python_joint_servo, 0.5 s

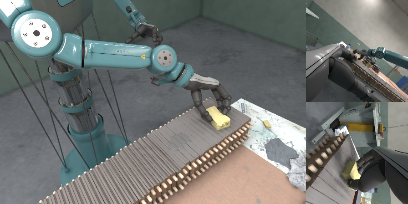R joints 29 19 -42 59 -3 -30 -1, 573 -246 899, 36 -45 -82, 79 61 2, 26, tips 15 27 124, 21 66 125, 4 69 125. L joints 10 32 -55 65 -10 53 114, 308 73 967, -23 -97 -7, -96 24 -12, 96, tips 15 12 123, 21 -106 124, 4 -106 125. Torso joints 518. Camera 515 -762 1377, -17 75 -64, 99 15 -9
right.servo_j([0.510, 0.327, -0.738, 1.021, -0.055, -0.517, -0.013])
right.gripper.move(0.026)
right.move_thumb(0.015, 0.027, 0.124)
right.move_index(0.021, 0.066, 0.125)
right.move_middle(0.004, 0.069, 0.125)
left.servo_j([0.171, 0.551, -0.957, 1.130, -0.178, 0.917, 1.987])
left.gripper.move(0.096)
left.move_thumb(0.015, 0.012, 0.123)
left.move_index(0.021, -0.106, 0.124)
left.move_middle(0.004, -0.106, 0.125)
torso.move(0.518)

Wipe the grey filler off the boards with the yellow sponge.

right.servo_j([0.286, 0.526, -0.683, 1.446, -0.060, -0.659, 0.027])
right.gripper.move(0.025)
right.move_thumb(0.015, 0.026, 0.124)
right.move_middle(0.004, 0.067, 0.125)
